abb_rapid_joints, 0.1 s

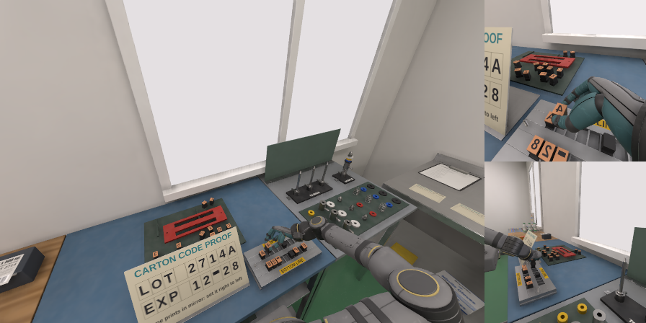R joints 110 67 66 110 -9 47 -36, 365 -172 84, -6 71 -70, 100 3 -6, 9, tips 12 24 104, 13 53 105, 5 38 53. Torso joints 586. Base. Head -26 31. Camera 20 118 742, 77 -38 -52, -45 -90 0
MoveAbsJ [110.3,67.3,66.0,110.2,-9.0,46.9,-35.6], vmax, fine, tool0;
g_MoveTo 8.8;
Set_thumb [12.4,23.9,103.9];
Set_index [12.8,53.0,105.0];
Set_middle [5.4,37.5,52.8];
Set_torso [586.1];
Set_base [0.0,0.0,0.0];
Set_head [-26.4,31.3];

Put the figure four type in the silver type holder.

MoveAbsJ [115.0,76.4,66.6,109.2,-7.3,48.3,-42.1], vmax, fine, tool0;
g_MoveTo 0.0;
Set_thumb [14.4,38.9,98.9];
Set_index [14.8,39.0,100.0];
Set_middle [5.4,37.6,52.7];
Set_base [0.1,0.1,0.0];
